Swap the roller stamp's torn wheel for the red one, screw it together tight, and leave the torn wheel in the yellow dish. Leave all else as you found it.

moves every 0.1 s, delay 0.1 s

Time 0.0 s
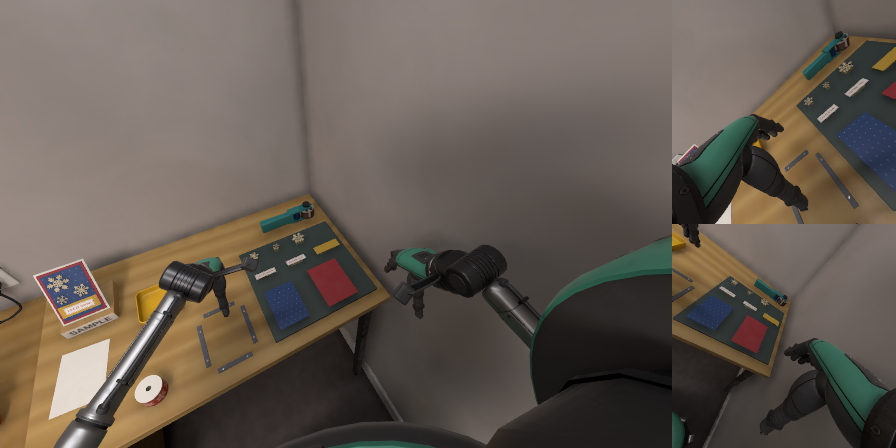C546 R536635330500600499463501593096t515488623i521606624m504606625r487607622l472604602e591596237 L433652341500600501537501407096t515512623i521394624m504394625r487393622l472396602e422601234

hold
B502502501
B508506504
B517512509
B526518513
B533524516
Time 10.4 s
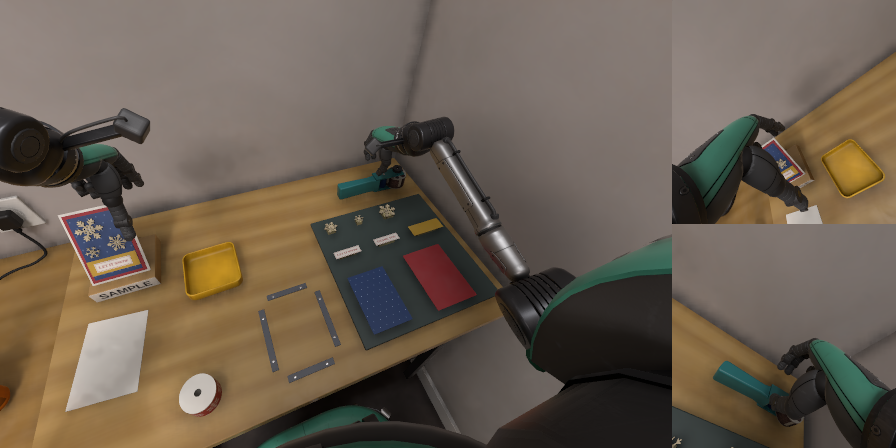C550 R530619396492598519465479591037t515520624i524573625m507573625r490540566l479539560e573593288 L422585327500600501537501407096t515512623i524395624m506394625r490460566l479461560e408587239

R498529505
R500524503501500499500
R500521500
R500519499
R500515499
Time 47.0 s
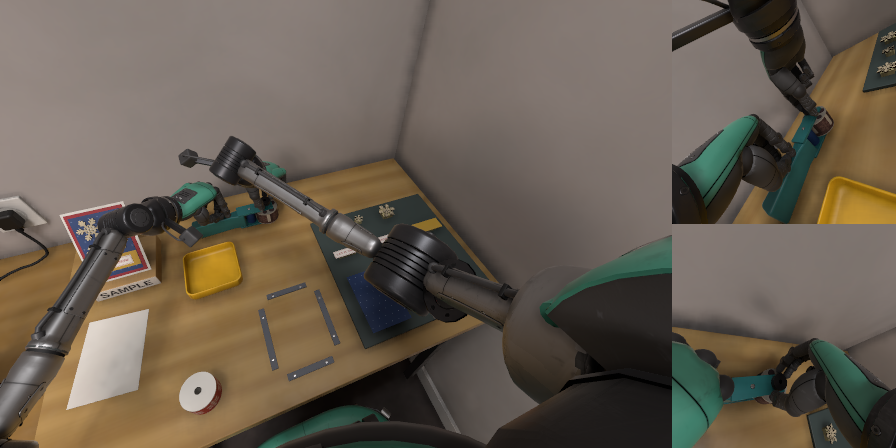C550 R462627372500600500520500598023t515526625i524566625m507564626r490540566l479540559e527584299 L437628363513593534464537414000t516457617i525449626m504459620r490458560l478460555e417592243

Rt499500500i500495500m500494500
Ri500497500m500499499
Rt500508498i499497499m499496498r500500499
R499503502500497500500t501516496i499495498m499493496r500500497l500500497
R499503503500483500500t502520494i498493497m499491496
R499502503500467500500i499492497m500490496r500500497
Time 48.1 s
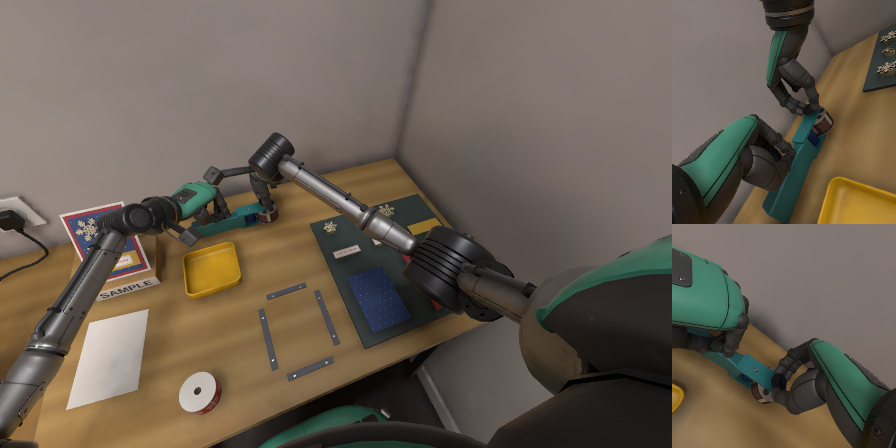C550 R462627372500600501446500584017t516530624i524563625m507561626r490540560l479540555e544585303 L437628363513593534464537414000t516457617i525449626m504459620r490458560l478460555e417592243

R499500503500456500500r500501497l500500498
R499500503500456500500
R499500503500455500500
R499500503499455499500r500501499l500501499
R499500503499458499500
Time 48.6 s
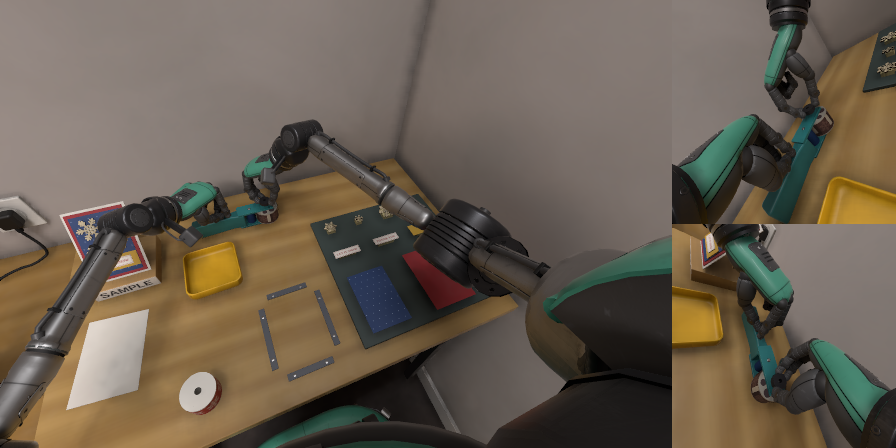C550 R462627373500600501402500522017t516530624i524563625m507561626r490541557l479540552e541576310 L437628363514593534464537414000t516457617i525449626m504459620r490458560l478460555e417592243

R499499502499472500500
R499498502t500516495r499501499l500501499
hold
Lm496488508
hold
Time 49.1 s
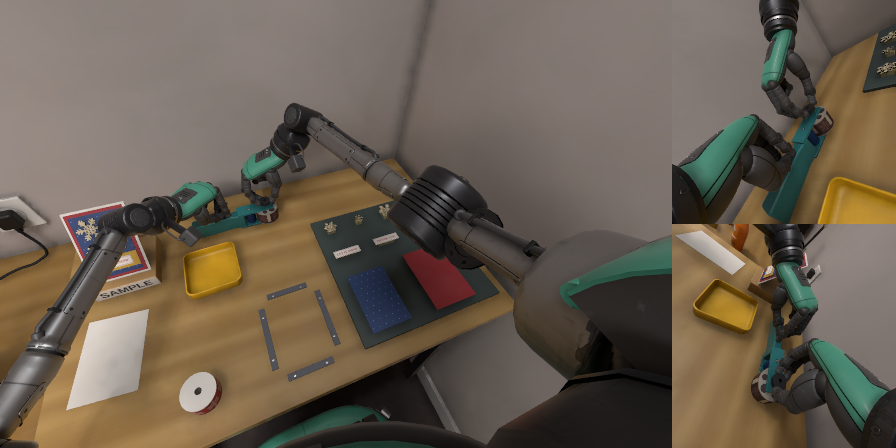C550 R462626373499600501400500490017t516530624i524563626m507561626r490542556l478542551e534570312 L437628363514593534464537414000t516457617i525449626m504459620r490458560l478460555e417592243

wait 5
R499500502t500510497i499494498m499494497
R499501502t500502500i500499500m500499500
Rt500499500i500501500m500501500
Rt500499500i500502500m501502500
R499501503t500498500i500502500m500502500
R499501503t500498500i500503500m500502500
R499500503t500493500i500506500m500509499r500499502l500499502
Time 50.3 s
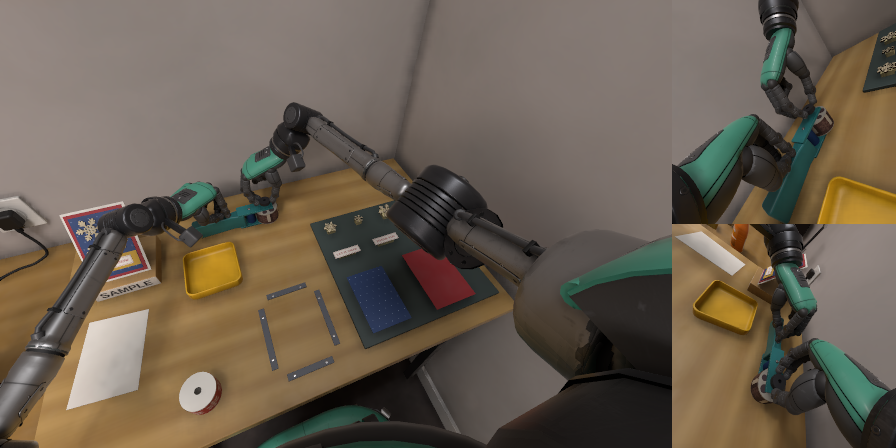C550 R462626373500600500400500490022t516528625i524566626m507564627r490542556l478542551e534570312 L437628363513593534464537414000t516457617i525449626m504459620r490458560l478460555e417592243

R500499503500503500500t500495500m500508499r500499504
R500500503500519500500m500506499l501498506
R500502503499536499500r500499506l500499503
R499503502499548500500l501497504
R498502502499552501500m500499500r500499505l501499503
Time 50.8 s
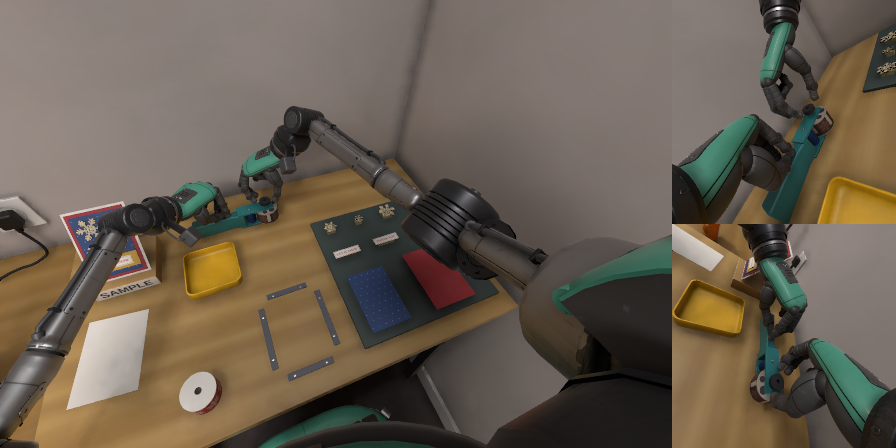C550 R462625373501600501403501523034t515523625i524572626m507572625r490541562l478540556e544578309 L437628363513593534464537414000t516457617i525449626m504459620r490458560l478460555e417592243

R498503501499553501500r500500502l501499503
R498503502499553500500r500500502
R498503503499554500500l500500501
R497503503499554500500
R498503503499554500500
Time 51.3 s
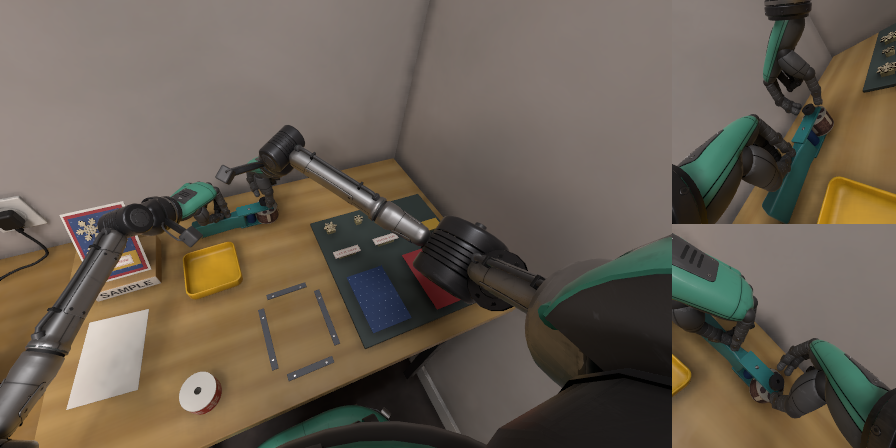C550 R462625372500600500459499591034t515522625i524572626m507571625r490540566l479539559e540585302 L437628363513593534464537414000t516457617i525449626m504459620r490458560l478460555e417592243

R498504502499553499500e457492495
R498505502499538499500
R498506503
R500506503499504499500
hold
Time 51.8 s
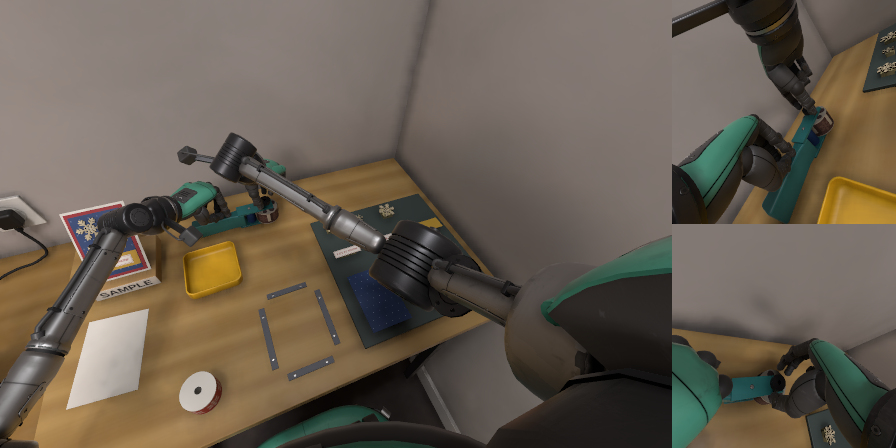C550 R462625372500600501519499598034t515522625i524572626m507571625r490540566l479539559e529583301 L437628363514593534464537414000t516457617i525449626m504459620r490458560l478460555e417592243

hold
hold
R498503503
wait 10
R499504503t500505500i500494500m500495500
R499506503t500506500
Ri500493500m500495500
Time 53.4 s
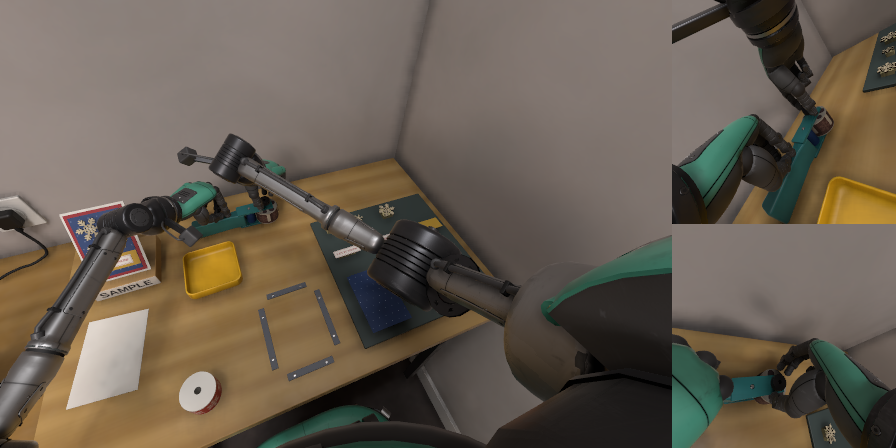C550 R462626372500600500519500598029t515525625i524569626m507569625r490540566l479539559e528583301 L437628363514593534464537414000t516457617i525449626m504459620r490458560l478460555e417592243

Rt500505500i500493500m500495500
Rt499505500i500494500m500495500
Rt499500500i500493500m500495500
Rt500503499i499496499m500498499
Rt501510497i498494498m499496498r500500499l500501499
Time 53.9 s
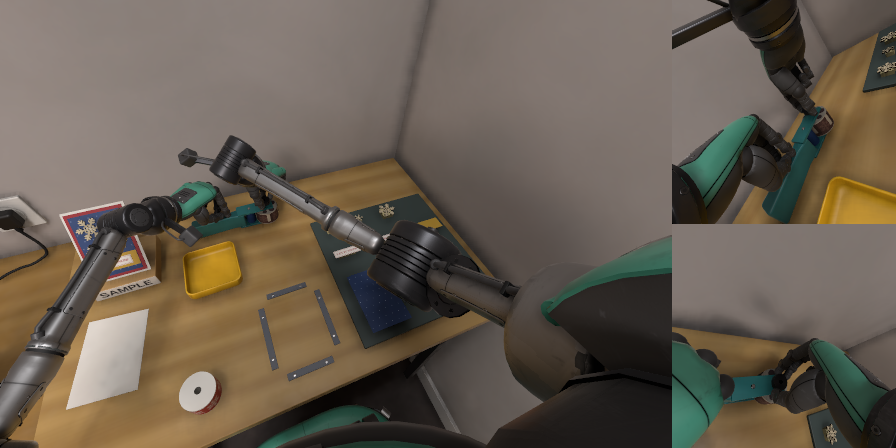C550 R462626372500600501519499598019t515528625i524562626m507563626r490540566l479539559e528583301 L437628363514593534464537414000t516457617i525449626m504459620r490458560l478460555e417592243

Rt502518495i498492497m499494497r500500497l501500497
R499503502499497499500t502519494i498491497m499493497l501501497
R500502503500483499500t501519494i499490496m500492496r500500497
R500502503500467500500i498489496r500500497l501501498
R500501503500458500500m500492497l500500498
R500501504500455500500r500500497l500500498
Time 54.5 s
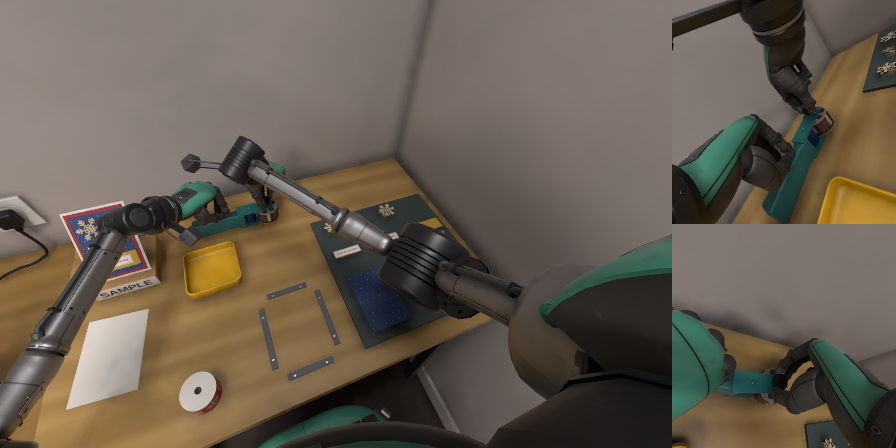C550 R462627372500600500490500599017t516530624i524562626m506563625r490540562l479540555e537585302 L437628363514593534464537414000t516457617i525449626m504459620r490458560l478460555e417592243

R500501504500455500500
R500500503500455500500t500517495r500501497l500501498
R500500504500455500500
R500500504500455501500
R500500504500455501500r500501498l500501498
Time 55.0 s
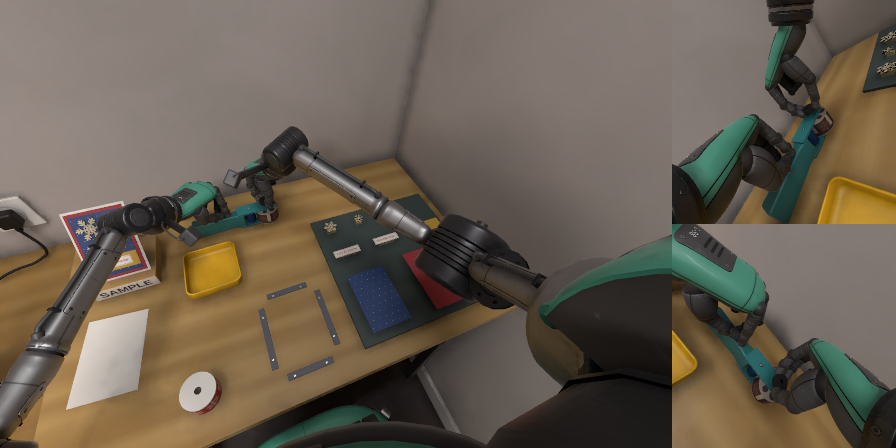C550 R462627372501600501423500564017t516530624i524562626m506563625r490541558l478541553e546582306 L437628363514593534464537414000t516457617i525449626m504459620r490458560l478460555e417592243

R500500504500455500500
R500500505500455500500
R499500505499458500500r500501499
R499499504499472501500
R499498503
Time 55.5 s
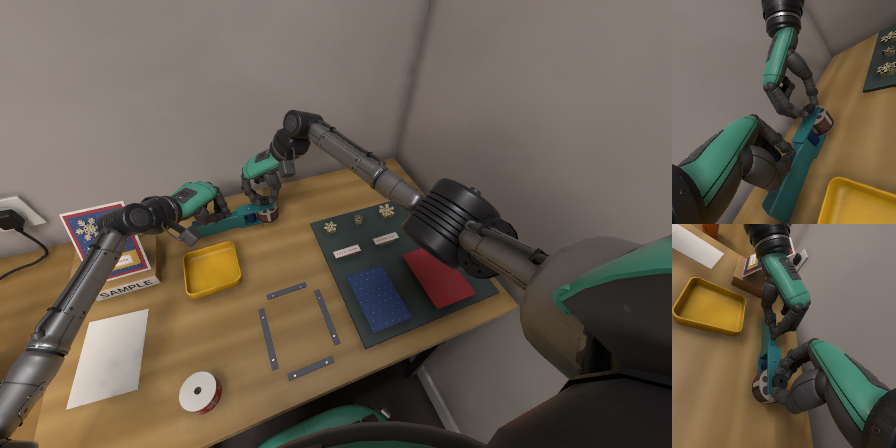C550 R462626372500600500400500495017t516530624i524562626m506563625r490542556l478542551e535570312 L437628363514593534464537414000t516457617i525449626m504459620r490458560l478460555e417592243

hold
R499498504500500500500
R499499504
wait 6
R499500503t499509497i499494498m500495498
R499501503t500501500i500499500m500499500
Rt500499500i500501500m500501500
Rt500499500i500502500m500502500
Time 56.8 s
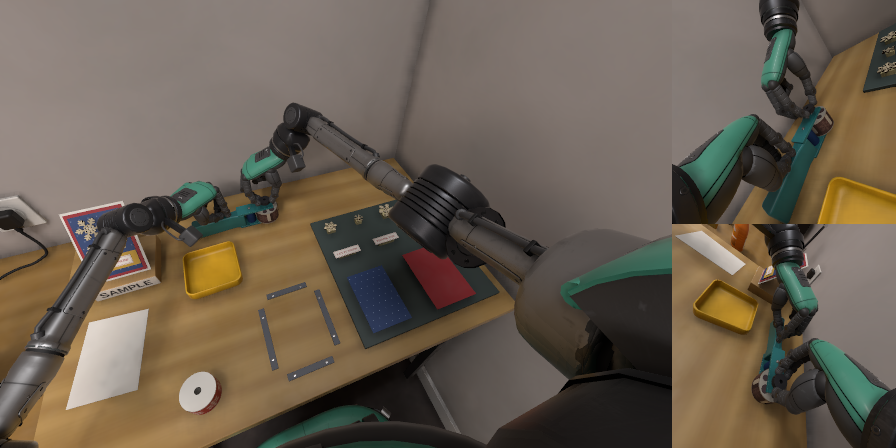C550 R462626372500600501400500490019t516529625i524563626m506564626r490542556l478542551e535570312 L437628363514593534464537414000t516457617i525449626m504459620r490458560l478460555e417592243

Rt500499500i500502500m500502500
R500502503t500498500i500502500m500503500
R499500503t500493500i500508500m500507500r500498502l500499501
R499499503499503499500t499494499i500507499r500498506l501498505
R499500503499519499500m500504499r500499505l500499504
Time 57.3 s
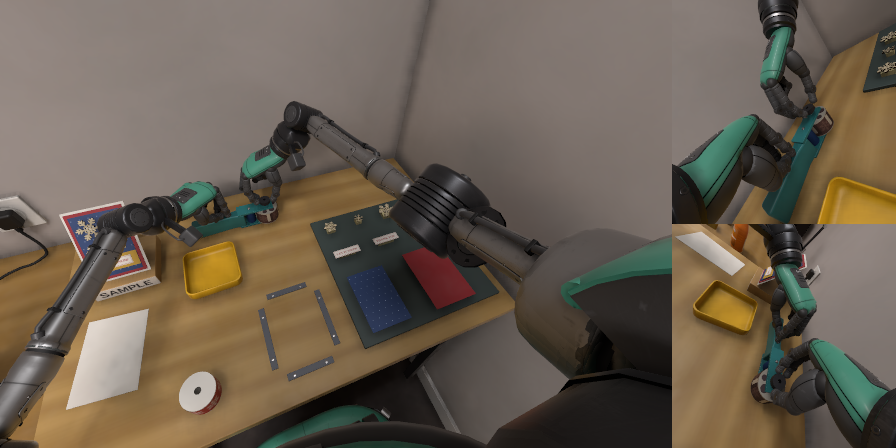C550 R462625373499600501400500491030t516524625i524569626m506569626r490541557l478541551e535570313 L437628363513593534464537414000t516457617i525449626m504459620r490458560l478460555e417592243

R500503502499536500500t500499500r500500504l500499503
R500504501499547500500r500500502l500500502
R499502501499552501500r500500502
R497502502499554501500i500499500r500500502
R497502502499554500500r500500502l500500502
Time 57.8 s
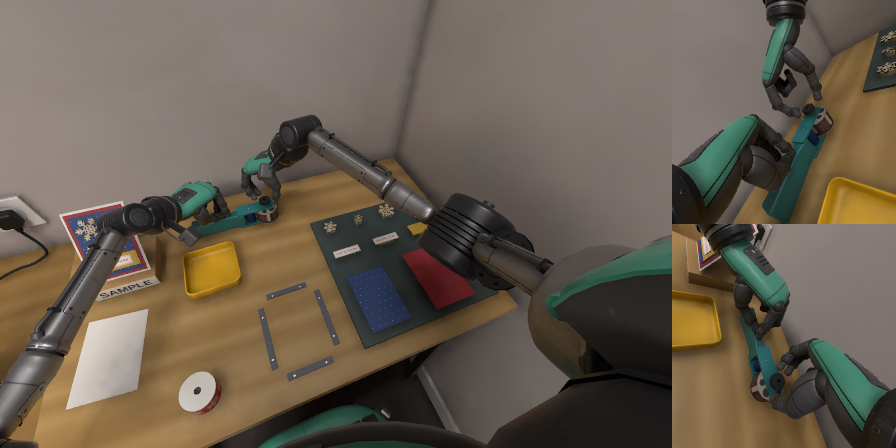C550 R463625372500600500417500556035t515522625i524572625m506572625r490540563l478540556e547581307 L437628363513593534464537414000t516457617i525448626m504459620r490458560l478460555e417592243

R497503502499553500500r500500502
R498503503500554500500r500500502
R498504503499554500500l501500501e462499492
R498503503499553499500r500500501l501500501e456491495
R498504503499538499500
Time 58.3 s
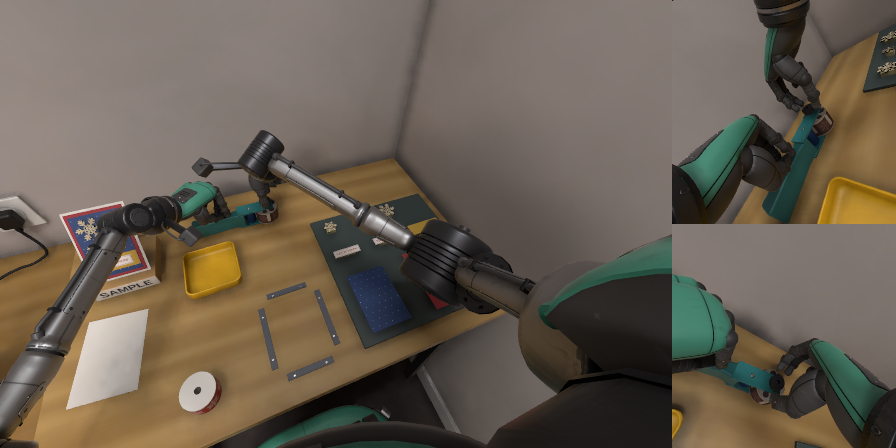C550 R462625372499600500495500600034t515522625i524571625m506572625r490540565l478540558e533583302 L437628363513593534464537414000t516457617i525448626m504459620r490458560l478460555e417592243

R498507502l500499501
hold
R499505502499500499500
hold
R499503503
